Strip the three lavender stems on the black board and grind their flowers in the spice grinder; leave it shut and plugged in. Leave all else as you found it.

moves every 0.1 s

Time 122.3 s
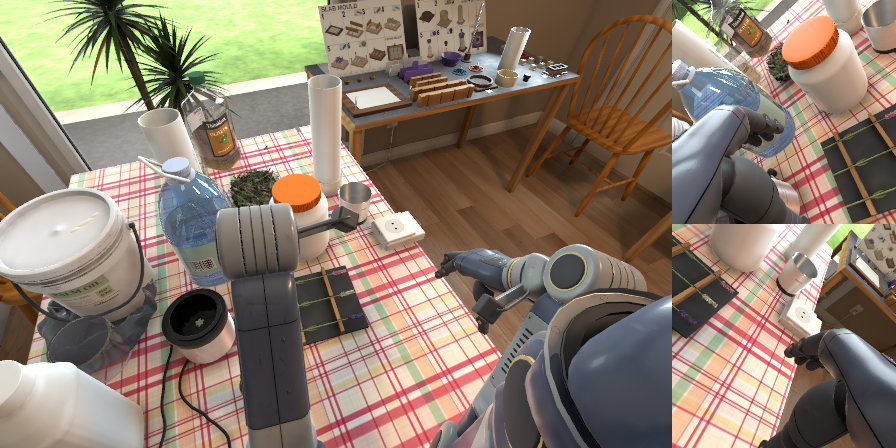C547 R560624326500600500463500593096t515488623i521606624m504606625r487607622l472604602e546633265 L480607330500600500537500407096t515512623i521394624m504394625r487393622l472396602e497610252 E478547

R500499499 L499499499
E510505
E534516
L500500498 E562529
E579536
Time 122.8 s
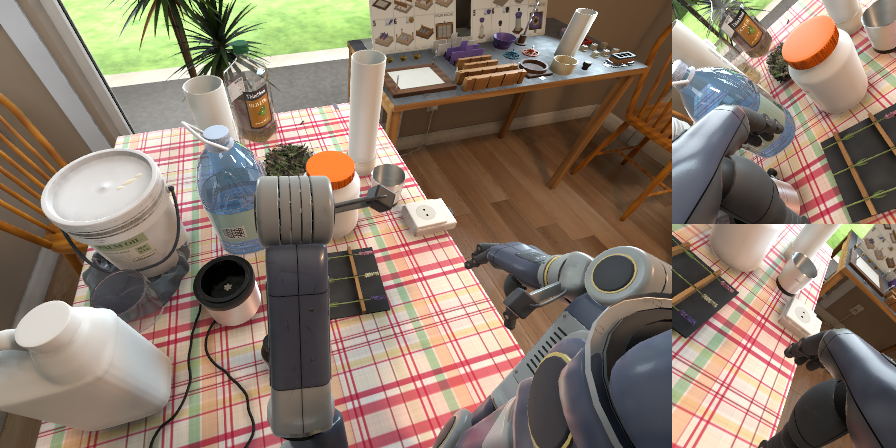C550 R566625314500600500475500597096t515488623i521606624m504606625r487607622l472604602e545634255 L486608327500600500526500403096t515512623i521394624m504394625r487393622l472396602e494611248 E487552

E574534
E550523
hold
hold
hold
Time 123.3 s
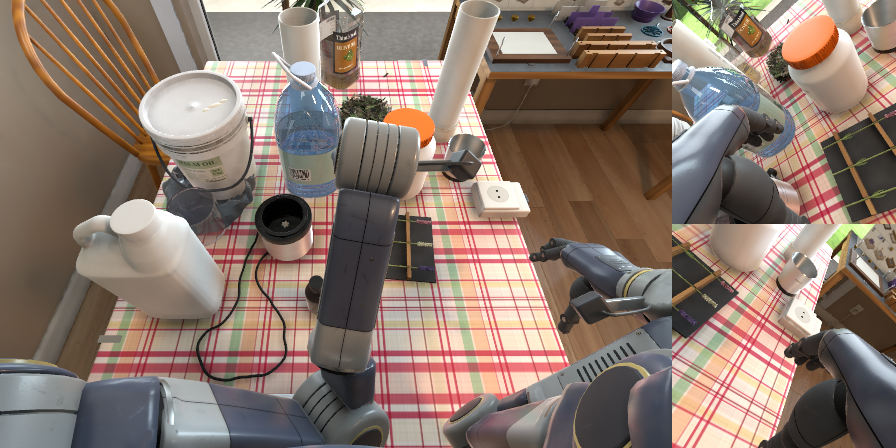C557 R587623298500600500499500600096t515488623i521606624m504606625r487607622l472604602e552631247 L513605331500600500501500400096t515512623i521394624m504394625r487393622l472396602e501609252 E500557

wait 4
Lt500503499i500496498m500498499
Lt500511495i500486493m500492496r500495498l500498499
Lt500518489i500481488m500485491r500489494l499493495
Lt500519487i500481487m500485489r500481487l498485488
Lt502513489i500487488m500485488l498484485
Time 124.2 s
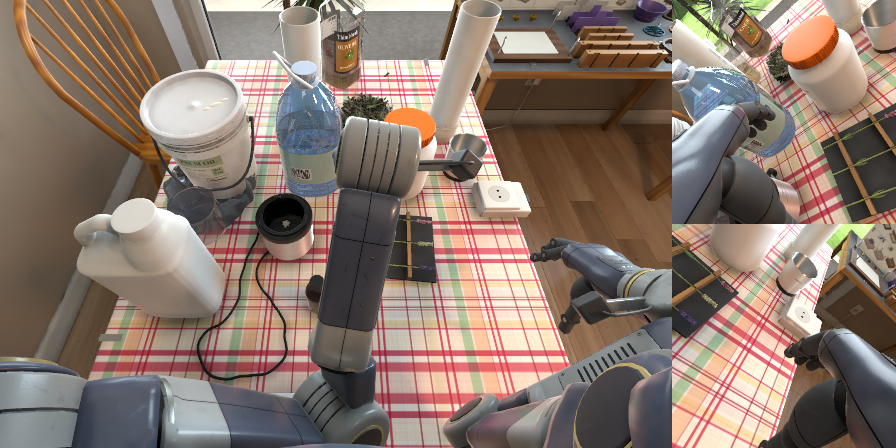C557 R587623298500600500499500600096t515488623i521606624m504606625r487607622l472604602e552631247 L513605331500600500501500400096t515532611i521375612m504378615r487378612l471385595e501609252 E500557

Lt503507493m500490491r500492493l499489489
Lt501503496m500494495r500494494
Lt497501498l500497496
R498500499t500504501i500496501m500496500r500496500l500497502 Lt498497503i500504503m500504503r500501501l500498498
R496504501502500499500t500512501i500488501m500488500r500488500l500491505 L496501500501498500500t499497503i500503502m500501501
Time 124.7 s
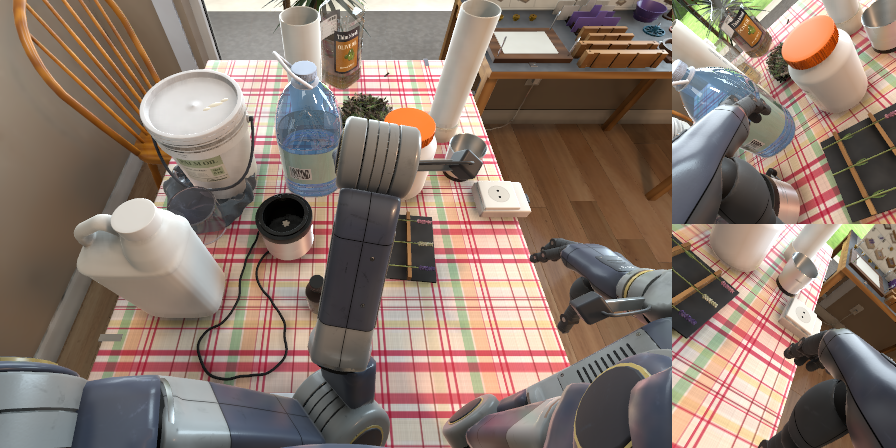C557 R587623298500600500499500600096t515489623i521604625m504605625r487605622l472604603e552631247 L513605331500600500501500400096t515536607i521371608m504371609r487371606l471380589e501609252 E500557

R494509503504501498500t500511501i500486501m500488500r500488500 L492503502501496500500t500487509i500509505m500504502
R488516506505502498500t500512500i500489500m500488500r500489500l501491504 L486507503502493500500t500497502i500502501m500500501
R482522511506502498500t500512500i500489500m500488500r500488500l501490503 L480510505502489501500t500487507i500507504m500504502
R475524517505502498500t500512500i500489500m500488500r500488500l501490502 L475513507503486501500t500504498i500497500m500501502
R469523523503503499500t500512500i500489500m500488500r500488500l500488501 L472516509504484501500t500496503i500502501m500502501
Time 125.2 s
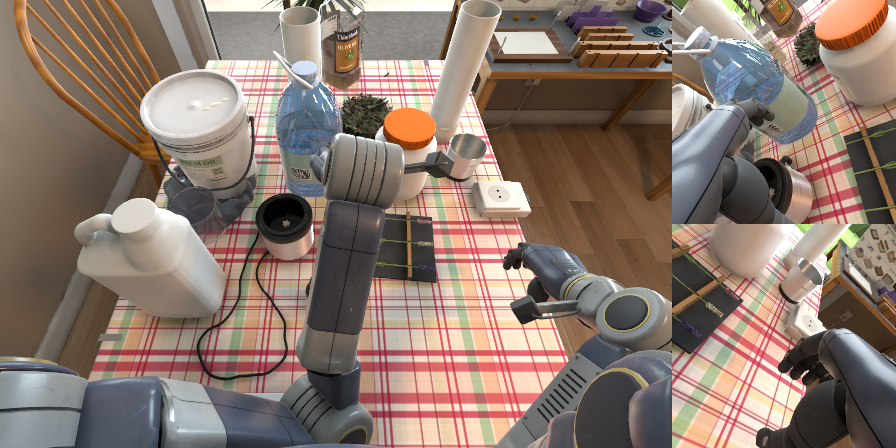C557 R578634306503600508503492600057t515511624i521582626m504583625r488583622l473585609e541628226 L503611334498600504521504402096t515526614i521377612m504375612r487374608l471379588e497613251 E500557

R465520527500503500500t500511500i500488500m500488500r500488500l500488500 L471517510504483502500t500508496i500496498m500499500
R463517529497503501500t500510500i500488500m500488500r500488500l500489500 L471517510504482502500
R461517528496503502500t500509500i500494500m500489500r500489500l500489500 L471517509504482501500
R461519525496502502500t500509500i500494500m500495500r500495500l500496500 L471516509504483501500
R465519519497501501500t500503500m500496500r500497500l500496500 L471516509503483502500e493505500
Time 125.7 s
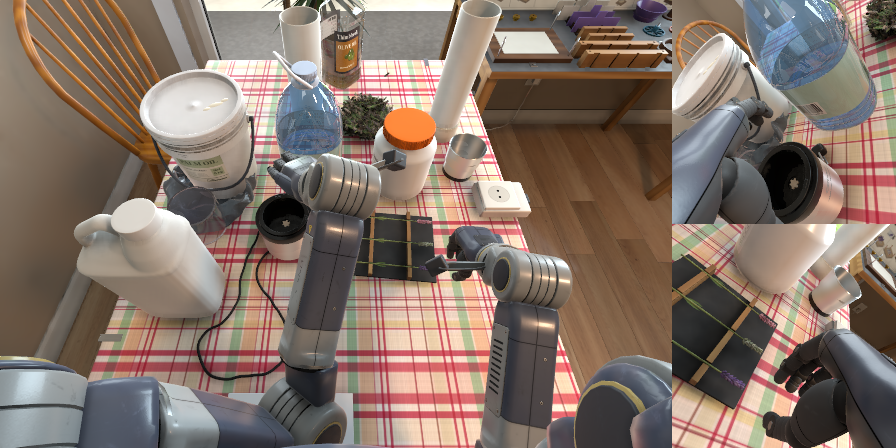C557 R557645320501600501508499600027t515526625i521568626m504568625r488568622l473570609e547628224 L487621340493599510552512415096t515532611i521374611m504374612r487374608l471379588e489619251 E500557

R471517513499501501500i500498500m500499500 L472516509503484502500e494503501
R479512508500501501500t501507498i500495499m500496499 L475514507503485502500e494504502
R487507504t500502500i500499500m500499500r500499500 L479512506503488501500e495503502
R494503502 L485508504502492501500
L491504502502495501500
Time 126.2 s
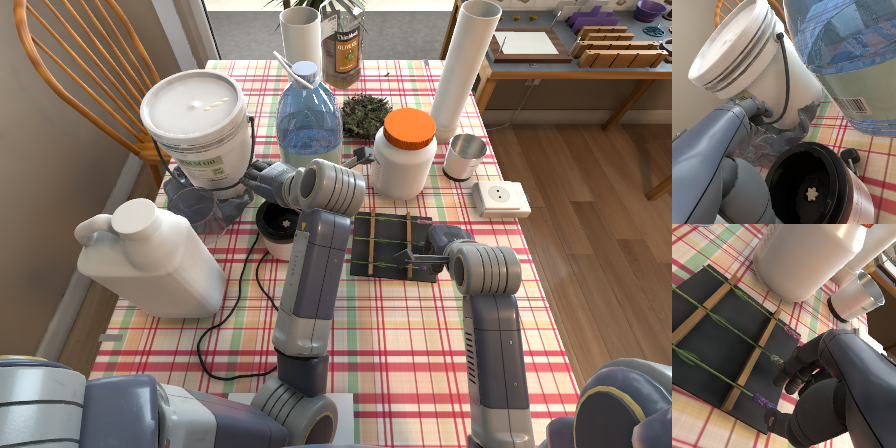C557 R549650324500600500509500600023t515528624i521565626m504565625r488566622l473568610e550629226 L476627344488599512569517430096t515532611i521374611m504374612r487374608l471379588e487620252 E500557

Ri500501500m500501500 L496502501
L499500500500499500500
hold
hold
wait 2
L499499498
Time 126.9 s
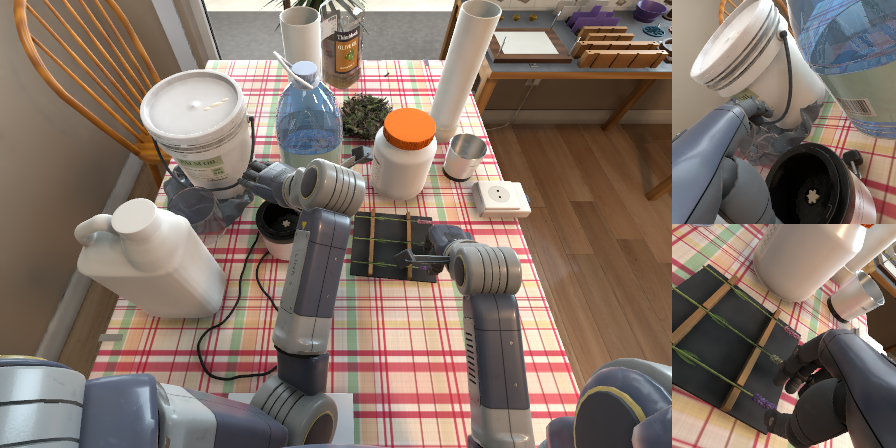C557 R549650324500600500509500600024t515527625i521566626m504566625r488566622l473568610e550629226 L475628344487598512570517431096t515532611i521374611m504374612r487374608l471379588e487620252 E500557

R499499498
hold
hold
hold
L500502499
L499506499
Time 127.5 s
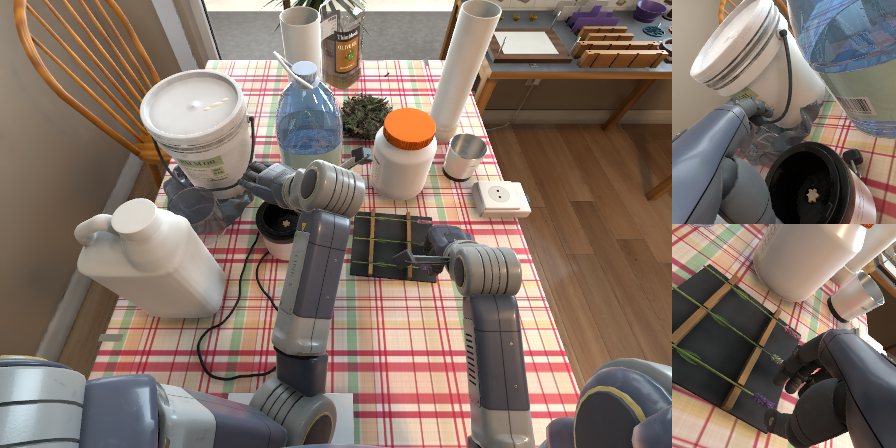C557 R549650323500600500509500600024t515527625i521566626m504566625r488566622l473568610e550629225 L475628344487598512570517431096t515532611i521374611m504374612r487374608l471379588e486620252 E500557

L499512499
L500518499
L500520499
L499519500
L499513500
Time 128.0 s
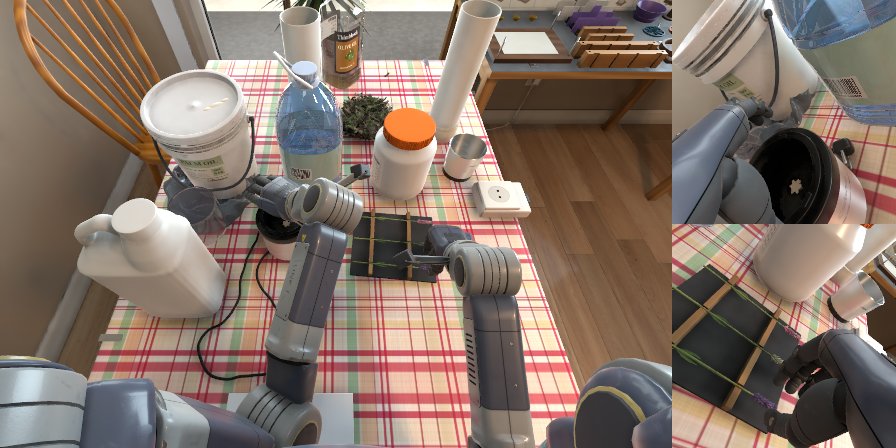C557 R549650323500600500509500600024t515527625i521566626m504566625r488566622l473568610e550629226 L475638344487598512570518431096t515532611i521374611m504374612r487374608l471379588e482623249 E500557

L500508499
hold
hold
Lt500496503i500505504m500504504r500504503l501504504
L499500499t500494504i500506505r500505504l501505505
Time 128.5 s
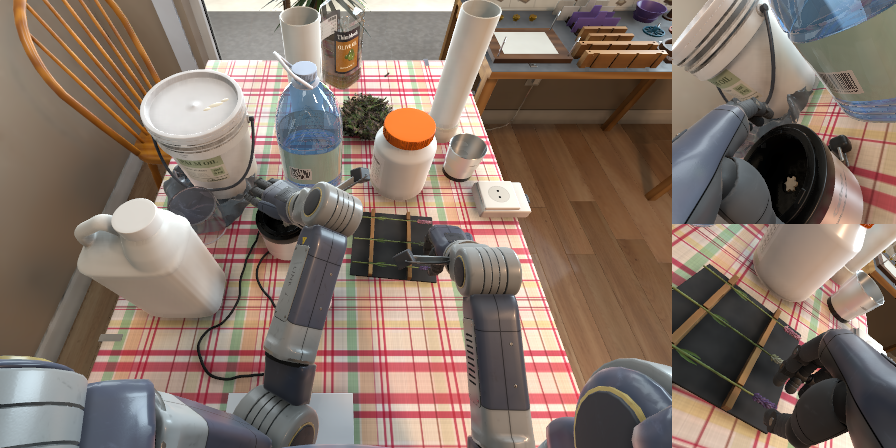C557 R549650323500600500509500600024t515527625i521566626m504566625r488566622l473568610e550629226 L475640344487598512570517431096t515531612i521377613m504376614r487376610l471381590e480624249 E500557

Li500506504m500505504
Lt500501499i500506504m500506504r500504504l500504503
Lt500502498i500506504m500506504r500505503l500504503
Lm500505503r500505504l500503503
Li500505503m500505503r500506504l500502503
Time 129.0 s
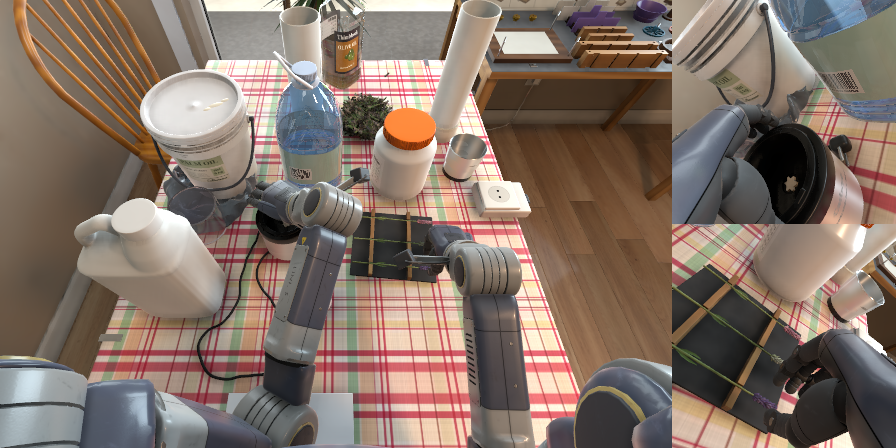C557 R549650323500600500509500600024t515527625i521566626m504566625r488566622l473568610e550629226 L475640344487598512570517431096t515532611i521385619m504384620r488383615l471386595e480624249 E500557

Li500505503m500505503l500504504
Li500505503m500505503r500506503l500505504
Lm500505503r500506503l500508505
Li500501500m500505503r500505503l501508505
Lt500491505i500508502m500502500r500505502l501504502
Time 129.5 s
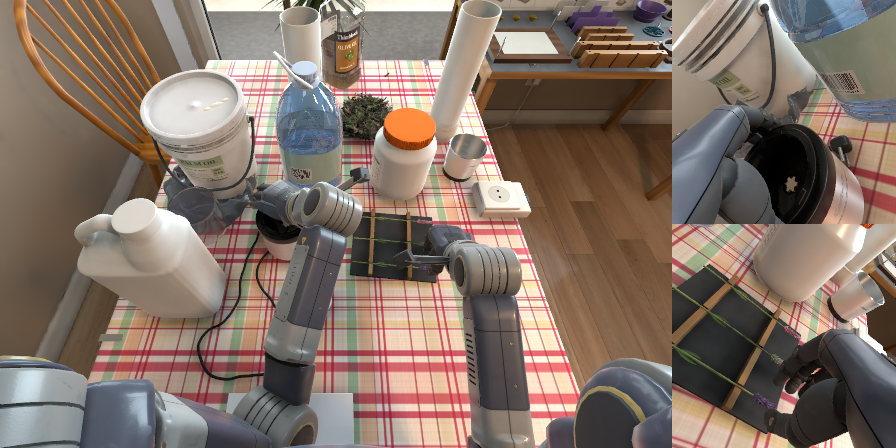C557 R549650323500600500509500600024t515527625i521566626m504566625r488566622l473568610e550629226 L475640344487598512570518431096t515532611i521389622m504390624r488391620l472396602e480624249 E500557

L500500499t500480510i500514504m500505500
Lt501472512i499520505m500509500r500505501l500499500
R500499499 Lt500479508i499519505m500510501r500506502
L500499499t501478506i499524507m500514503r500509502l500503502
L500497499m500515503r501509502
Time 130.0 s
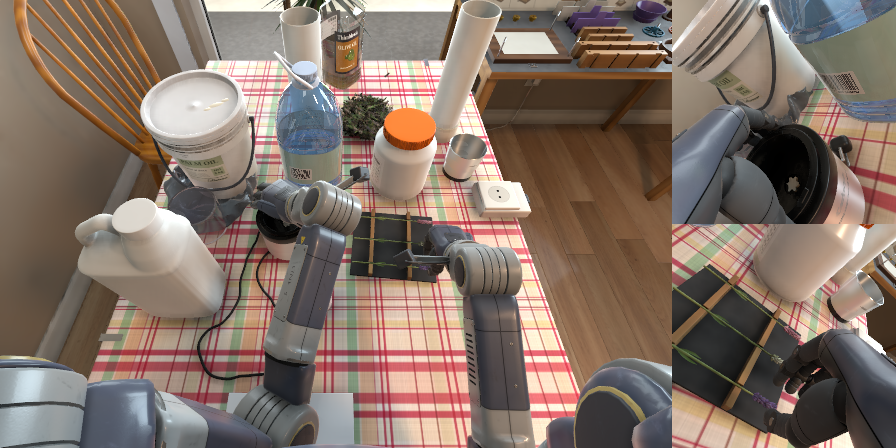C557 R549650323500600501509499600024t515527625i521566626m504566625r488566622l473568610e550629226 L475639344488599512570517430096t515516620i522391623m504391624r487393621l472397603e481624249 E500557

L500495500t500481504i498526506r501508502
L500493500t497482504
Lt494482503
hold
Lt496479504i499524502m501517500r500501500l500505502
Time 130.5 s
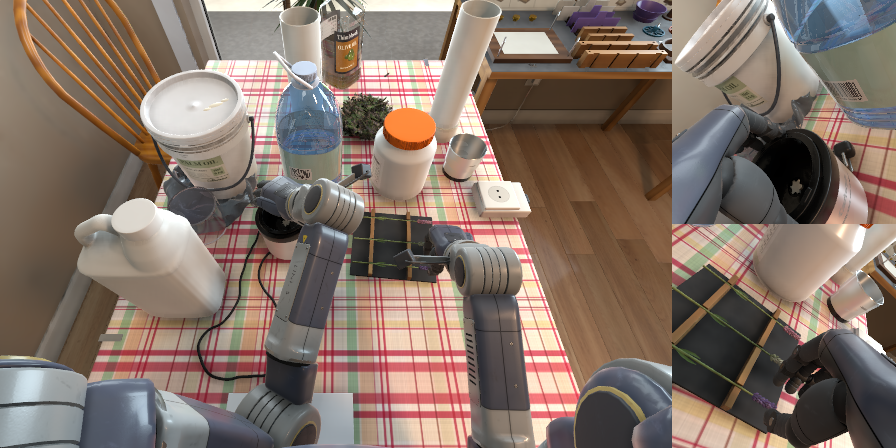C557 R549650323500600500509499600024t515527625i521566626m504566625r488566622l473568610e550629226 L475636344486598514570519431096t516514621i521399626m504396625r488399623l472400604e481623249 E500557

Lt497477503
L499501498
L499501496
L499500492t497478503r500503500
L500500486
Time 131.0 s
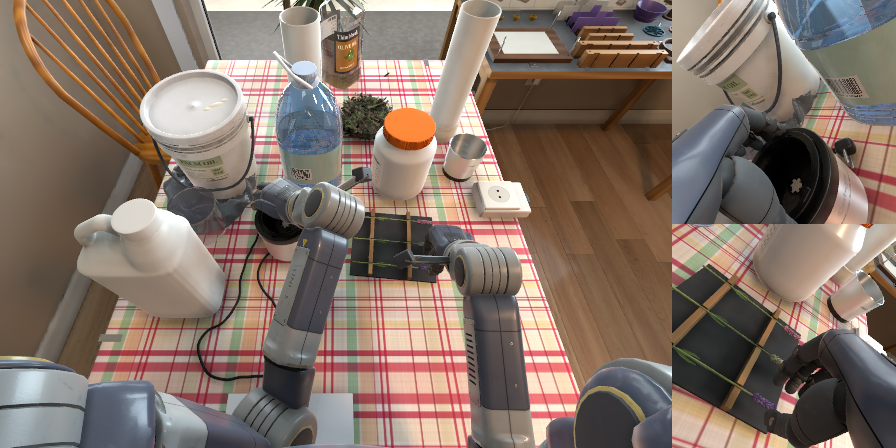C557 R549650323500600500509500600024t515527625i521566626m504566625r488566622l473568610e550629225 L475637342486598514570520431096t514513622i522399625m505396625r487399622l472404606e480624248 E500557

L501500481
L501500479t499480502r500505501e494503490
L500500480
L500502486
L500505492
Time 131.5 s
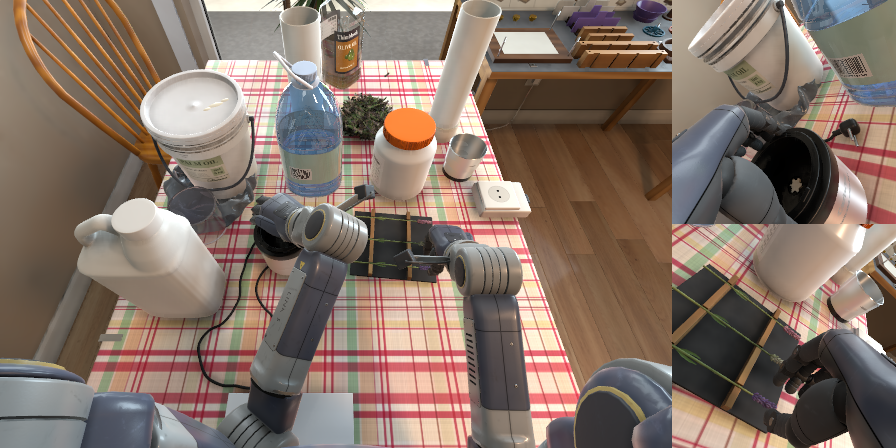C557 R549650323500600500509500600024t515527625i521566626m504566625r488566622l473568610e550629226 L476637335486598514569520431096t514513622i522398625m505396625r487399622l472404606e474627243 E500557

L499506496
L499506497t499486502i498519503m500515501r500505501l500501501
Lt499496500i499508502m500506501r500502501l500500501
Lt498502499i500501501m500501501r500501500l500499500
Lt498504498i500500501m500500501r500500501l500498499
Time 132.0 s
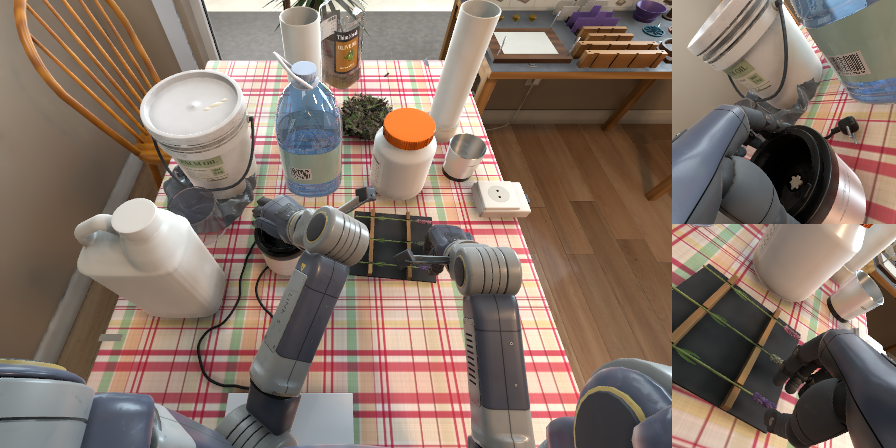C557 R549650324500600500509500600024t515527625i521566626m504566625r488566622l473568610e550629226 L476637334486598514569520431096t516513622i523394624m505392624r487396622l472405607e473627243 E500557

Lt498505497i499500500m500499500r500498500l500496498
Lt499505497i499499500m499498499r500497499l500495498
Lt502512495i498490493m499490493r500488493l500487493
Lt502510495i497484488m498487491r501489493l500487492
Lt499505497i497485487m498487491r500490494l500486490
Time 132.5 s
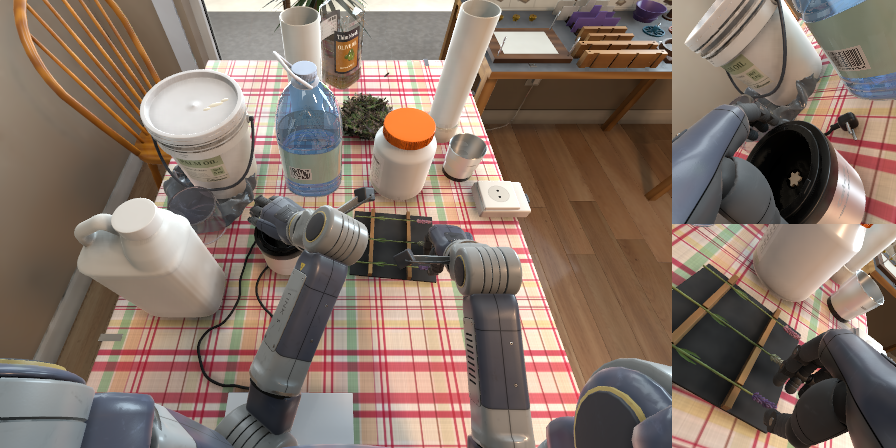C557 R549650324500600500509500600024t515527625i521566626m504566625r488566622l473568610e550629226 L476639334487598513570518431096t516526616i521381615m504381616r488384616l472391599e473627243 E500557

Lt499501499i499493494m499495497r500494497l500492494
L500498499i500501502m500501501l499494495
L500491499m500503503
L498483500t500498501i501500501m500503503r500502501l500501501
L493472501501501501500i501503502m500501501
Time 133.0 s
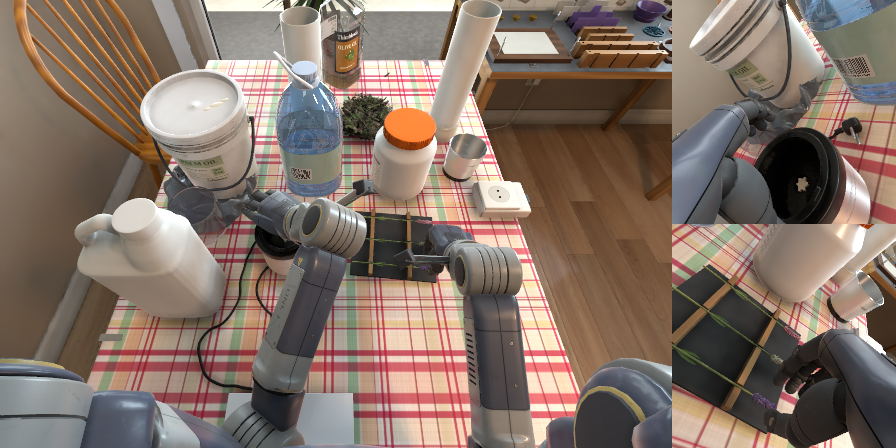C557 R549650323500600500509499600024t515527625i521566626m504566625r488566622l473568610e550629226 L475633334487598512570518431096t515525616i521379614m504380617r488381614l472385594e476626244 E500557

L485463502503501502500t500492503i500504502m500501500
L476461505504502503500t500499500i500503502m500502501
L467463507505503505500t500495502i500503501m500503501e507497509
L463464508506504506500t500484505i500508503m500506502e504498509
L462465508507504506500t500500501i500501500m500501500e502498512
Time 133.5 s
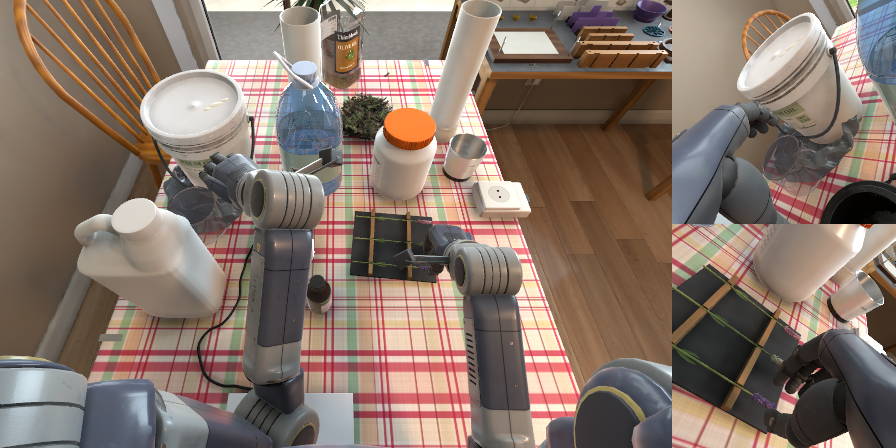C557 R549650323500600500509500600024t515527625i521566626m504566625r488566622l473568610e550629226 L459612338480596522564529429096t515512621i521387618m504385619r488382615l472386595e481624249 E500557

L461466508508503505500t500493503i500504502m500502501e502498514
L460466508508504505500t500508497i500495498m500498500e502497516
L459468508509505505500t500495501i500501501m500501501e500497517
L458470508510505504500t500510496i500497500m500498500
L459471507511505503500t499508497
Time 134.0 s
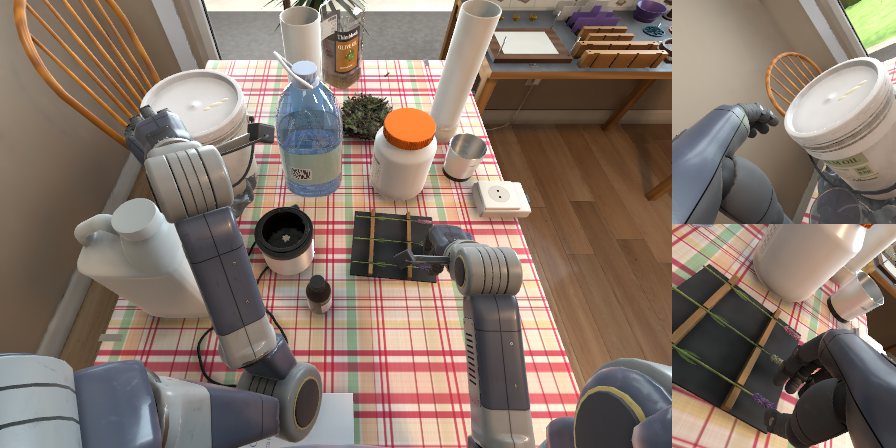C557 R549650323500600500509500600024t515527625i521566626m504566625r488566622l473568610e550629226 L436594344475589539555546430096t515518619i521384618m504384619r488382615l472386595e482622259 E500557

L462473506510505503500t500508497
L472481504508504503500
L482488502505502502500
L492494501
L498498500502500500500
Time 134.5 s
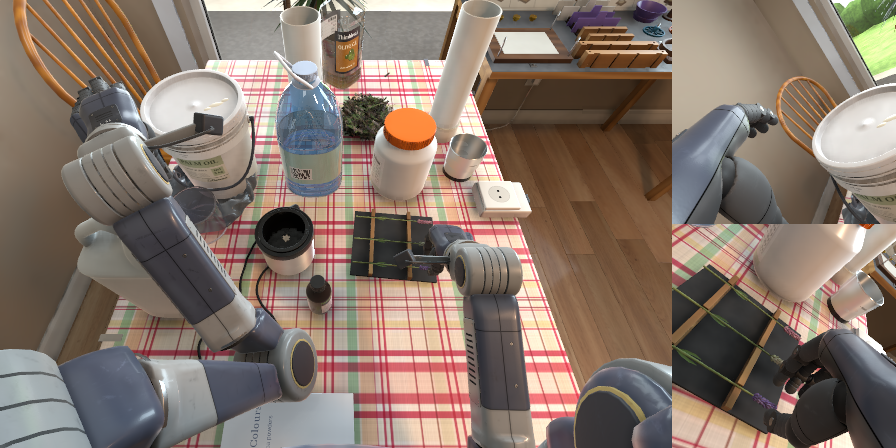C557 R549650323500600500509500600024t515527625i521566626m504566625r488566622l473568610e550629226 L425586346475584549550554432096t515523617i521383618m504383619r488382615l472386595e480620268 E500557

L500500499501500500500
hold
R500501499
R500505500
R500510500
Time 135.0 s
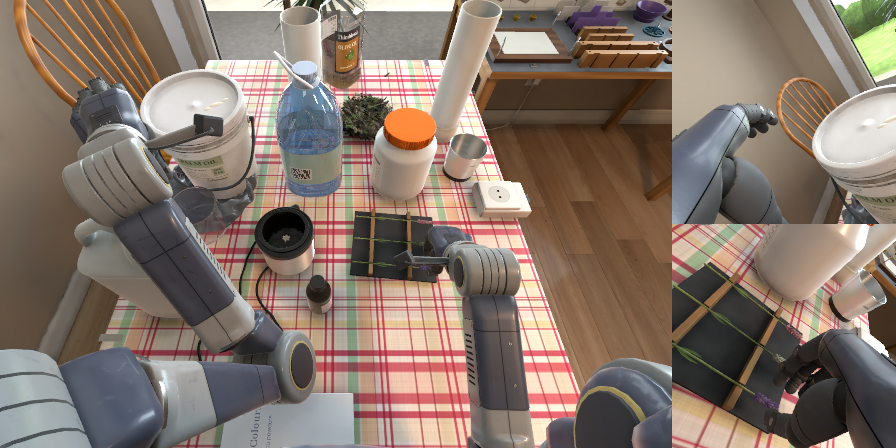C557 R549651323500600500509500600024t515527625i521566626m504566625r488566622l473568610e550629225 L425587346475583549550555433096t515523617i521383618m504383619r488382615l472386595e480620268 E500557

R500515500
R500518499
R500514499
R500508499
R500503500
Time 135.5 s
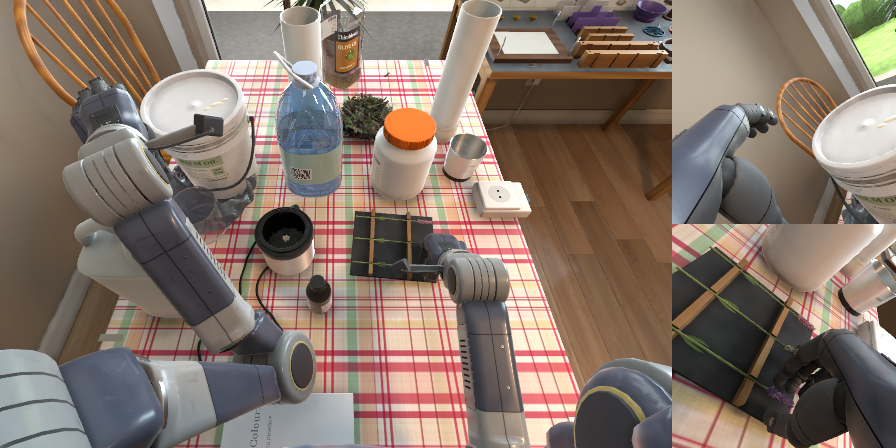C557 R549658324500600500509500600024t515527625i521566626m504566625r488566622l473568610e549628222 L425587346475583549550555433096t515523617i521383618m504383619r488382615l472386595e480620268 E500557

hold
hold
Rt500505500i500495500m500496500r500495500l500495500
Rt500506500i500494500m500495500
R500500499t500506500i500494500m500495500r500494500l500494500
Rt500505500i500494500m500495500r500494500l500494500
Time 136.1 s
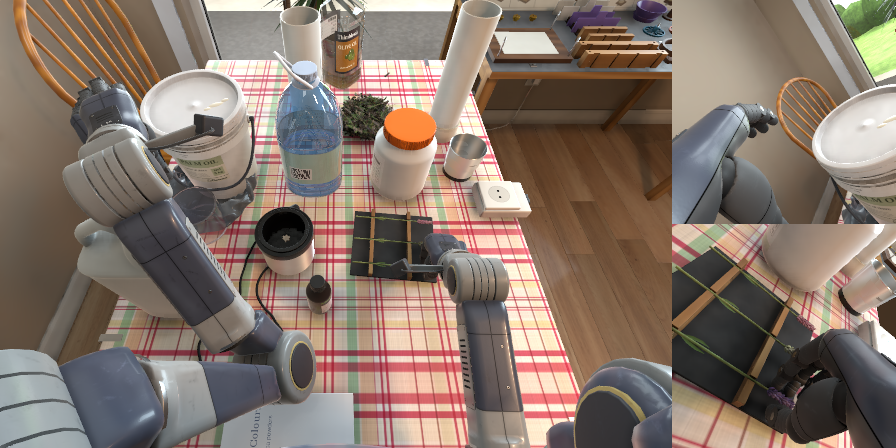C557 R549658324500600500509500600015t515532625i521561626m504562625r488562622l472564610e549628222 L425587346475583549550555433096t515523617i521383618m504383619r488382615l472386595e480620268 E500557

Rt500505500i500494500m500495500r500494500l500494500
Rt500505500i500493500m500495500r500494500l500494500
Ri500496500m500495500r500494500l500494500
Rt500501499i500499499m500494500
Rt500505498i500495498m500499499r500494500l500495500
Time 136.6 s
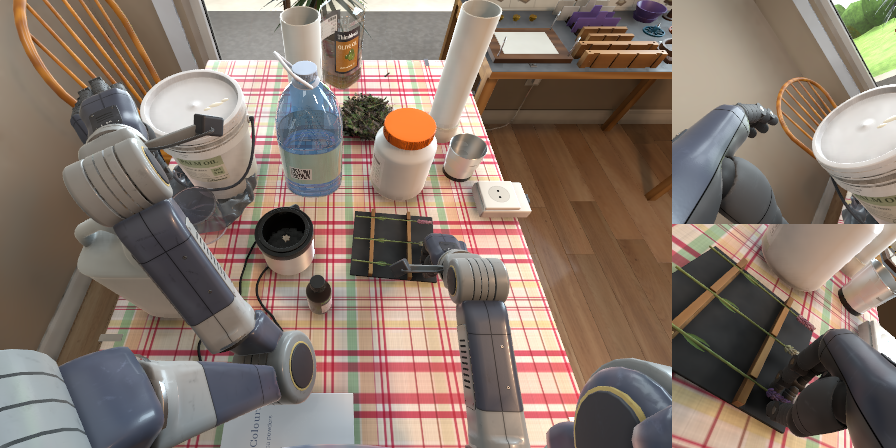C557 R549658324500600500509499600005t515535625i521556627m504555626r487552622l472553610e549628222 L425587346475583549550555433096t515523617i521383618m504383619r488382615l472386595e480620268 E500557

Rt500510497i499492498m500499499
Rt500512497
Rt501511497m500498499
R500499499500500499500
R499499499499500494500m500497498
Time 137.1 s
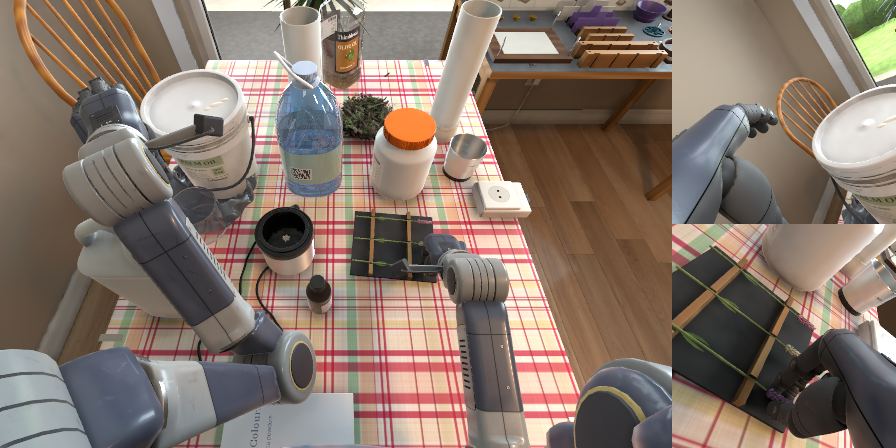C557 R549658324501600500509500600004t515536625i521555627m504556626r487547622l472550610e549628222 L425587346475583549550555433096t515523617i521383618m504383619r488382615l472386595e480620268 E500557

R498499500499500489500
R497498500498500485500
R496497499498500483500
R496497499499500482500
R496498500499500482500
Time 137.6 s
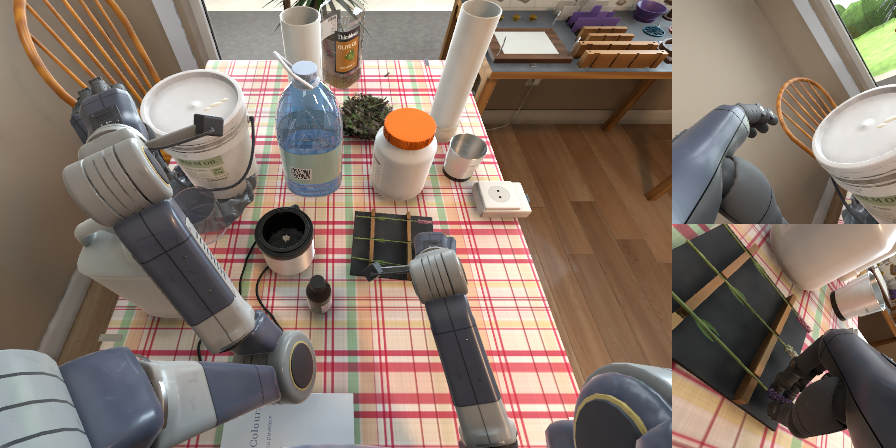C557 R549657324529596498509500600004t515536625i521555627m504556625r487547622l472550610e553629226 L425587346475583549550555433096t515523617i521383618m504383619r488382615l472386595e480620268 E500557

R497498500498500483500
R499498499498500485500
R504498499499500491500
R508496498500500498500
R509488498500500505500
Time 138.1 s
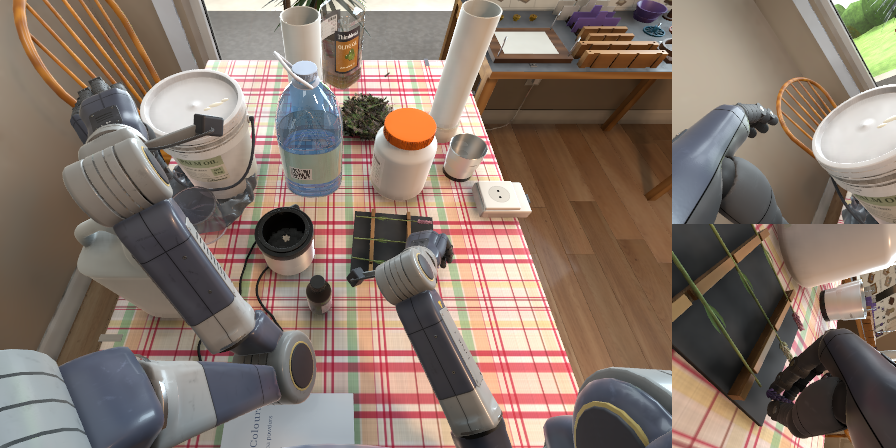C557 R550656324548587496509500600004t515536625i521555627m504556625r487547622l472550610e555630230 L425587346475583549550555432096t515523617i521383618m504383619r488382615l472386595e480620267 E500557

R507482498501500510500
R504486499501500508500
hold
hold
hold
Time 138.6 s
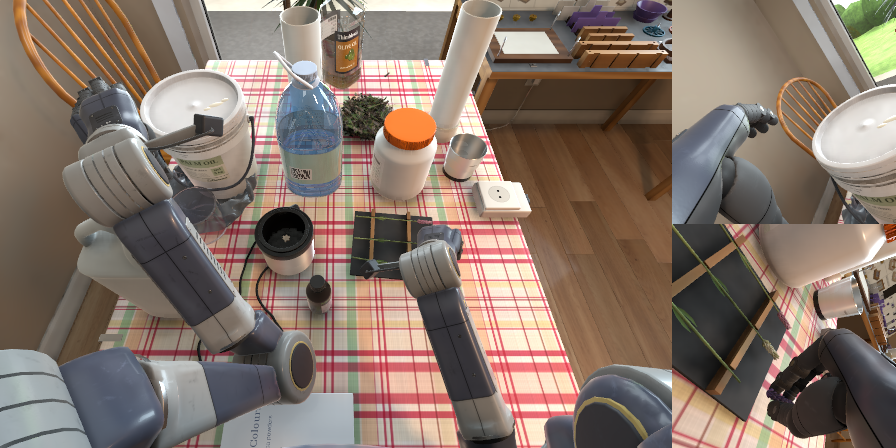C557 R552651323539592496509500600004t515536625i521555627m504556625r487547622l472550610e554630230 L425587346475583549550555433096t515523617i521383618m504383619r488382615l472386595e480620268 E500557

R502497504501500500500
R505495510502501501500
R510492519503502503500
R514488529503502504500
R517485537504503505500
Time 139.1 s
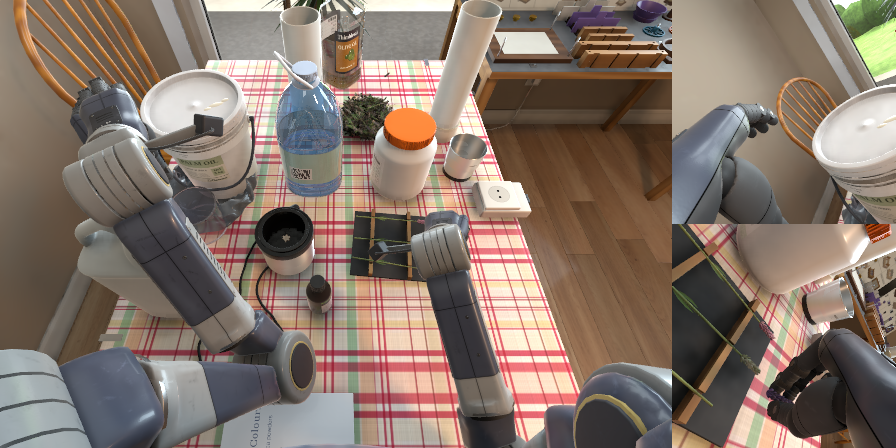C557 R556647332536593499511497599004t515536625i521555627m504556625r487547622l472550610e554631238 L425587346475583549550555433096t515523617i521383618m504383619r488382615l472386595e480620268 E500557

R520483542506504506500
R521482544506504506500
R521483544506504506500
R521484544506504506500
R521485544506505507500
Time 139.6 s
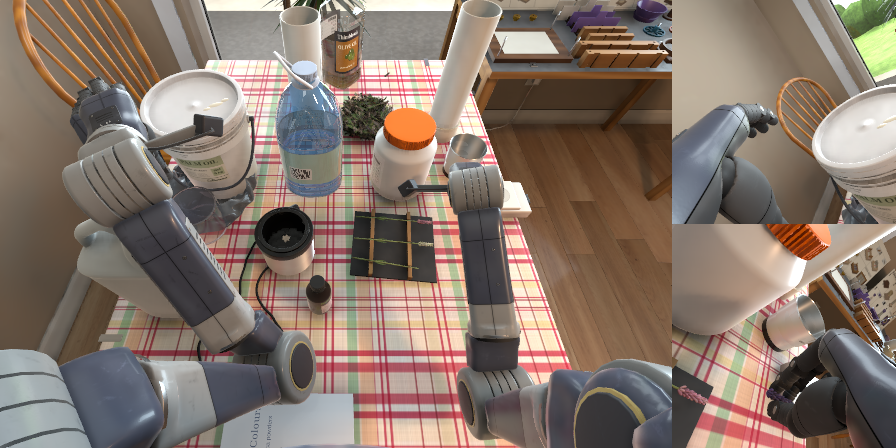C557 R566640355526597505519490598004t515536625i521555627m504556625r487547622l472550610e558629261 L425587346475583549550555433096t515523617i521383618m504383619r488382615l472386595e480620267 E500557

R520488545506504507500
R519492546506504506500e513486534
R518496547506504506500
R516499546506504506500
R514501542506503506500
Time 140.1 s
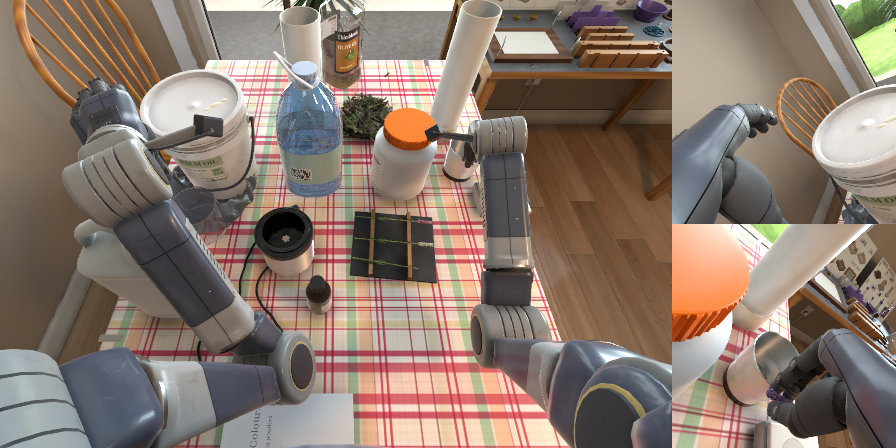C557 R577635384513598514530483594004t515536625i521555627m504556625r487547622l472550610e564621281 L425587346475583549550555433096t515523617i521383618m504383619r488382615l472386595e479620267 E500557

R511502535506503505500
R507501524505502503500
R503501513503501502500
R501500505
hold
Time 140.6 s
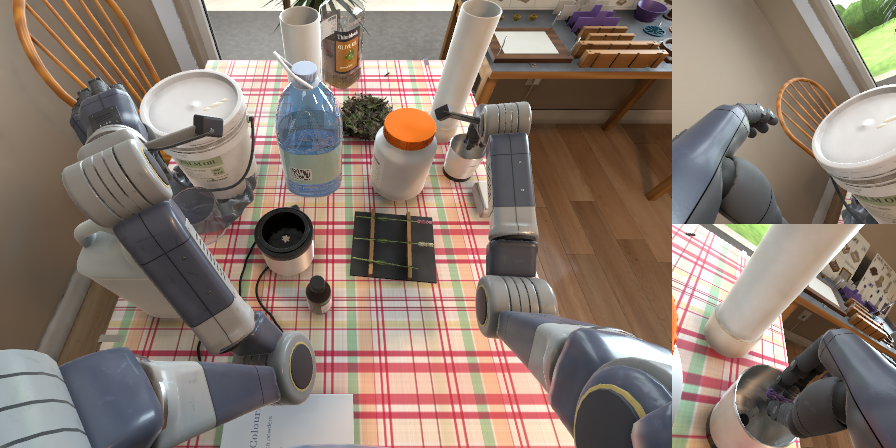C557 R580636396507598519534479592004t515536625i521555627m504556625r487547622l472550610e566616288 L425587346475583549550555433096t515523617i521383618m504383619r488382615l472386595e479620267 E500557

hold
hold
Rt501505499i500496499m500499500
Rt500501500i500499500m500499500
Rt500498500i500501500m500502500r500502500l500502500
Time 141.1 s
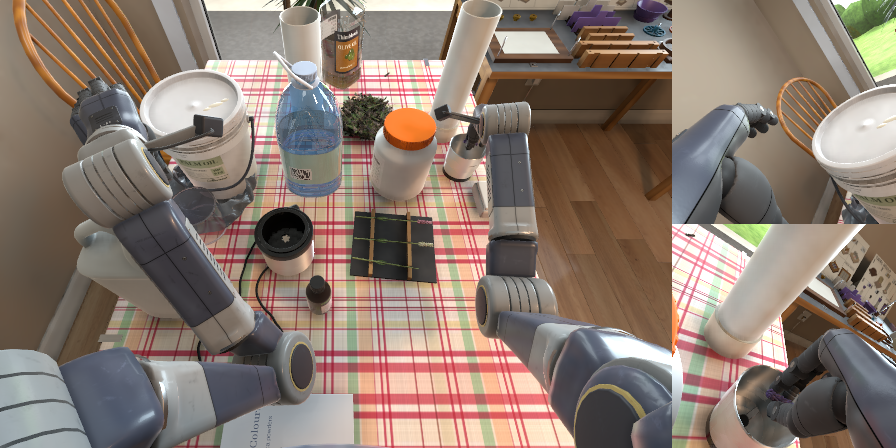C557 R580636396507598520534479592006t515535625i521555627m503556626r487547622l472550610e566616288 L425587346475583549550555433096t515523617i521383618m504383619r488382615l472386595e479620267 E500557

Rt500498500i500503500m500503500r500503500l500503500
Rt500497500i500507501m500504500r500505500l500505500
Rt501494499i500513499m500507499r501507499l500512500
Rt501492499i500514500m500507500r500512500l500516500
Rt500496499i500508498r500509499l500508500
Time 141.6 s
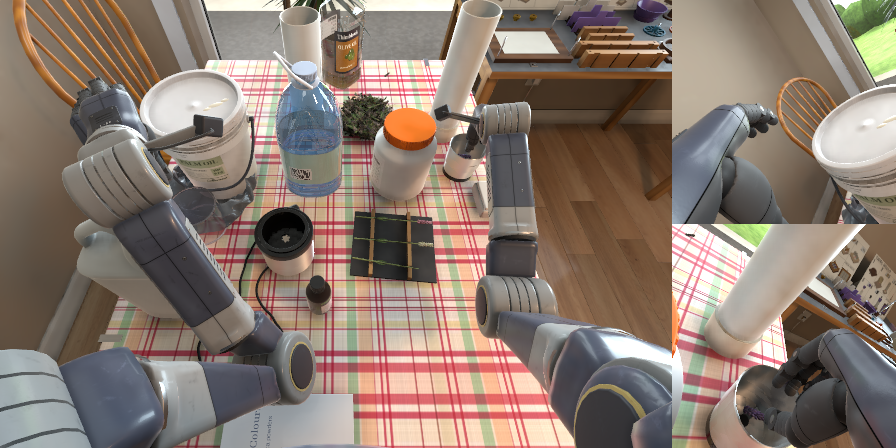C557 R580636396507598520534479592024t515527624i521566627m503565625r488559621l472565610e566616288 L425587346475583549550555433096t515523617i521383618m504383619r488382615l472386595e479620267 E500557

Rt500499500i500502499r499510500l501506499
Rr500506500
R498499497
R496499492499499500500
R492499484498498500500
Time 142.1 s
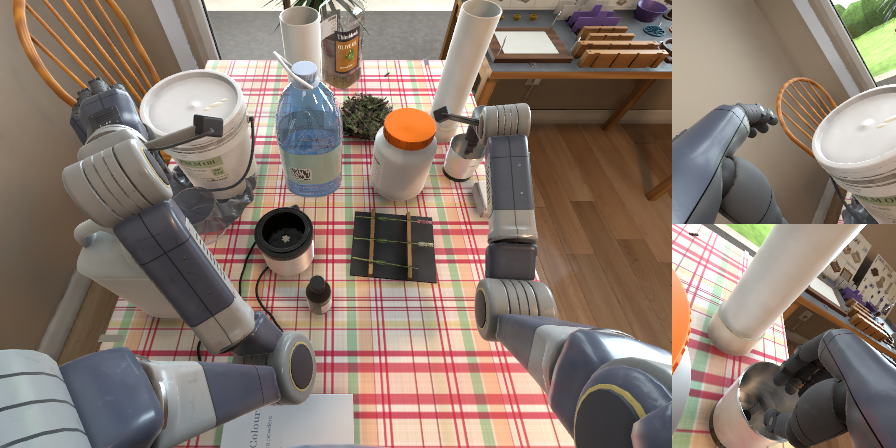C557 R580636395507598519533480592024t515527625i521566626m503566626r488566621l473569609e565617287 L425587346475583549550555433096t515523617i521383618m504383619r488382615l472386595e479620267 E500557

R488498474497497501500
R483499465496495501500
R479500459496494501500
R476503456495494501500
R475507455495494501500
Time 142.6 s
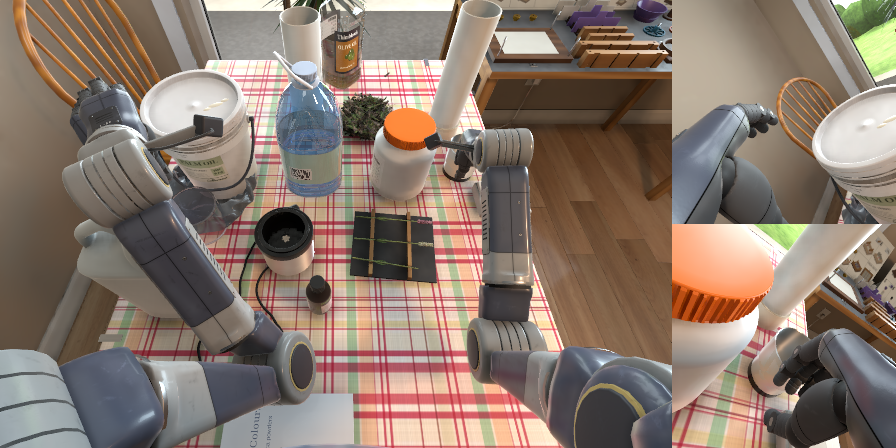C557 R569637373504599512524487596024t515527625i521566626m503566626r488566621l473569609e562625274 L425587346475583549550555433096t515523617i521383618m504383619r488382615l472386595e479620267 E500557

R475510456495494502500
R475512456495494502500
R476515456495494501500
R477517456495494501500
R479516460496495501500
